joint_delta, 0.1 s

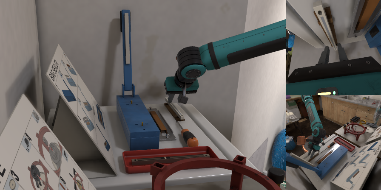R joints 34 -5 116 -43 58 86, 474 -432 56, -9 -64 -77, 99 -15 0, 27. Camera 975 570 429, -33 -89 -31, -94 34 2

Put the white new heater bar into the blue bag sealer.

R503507517489481517500
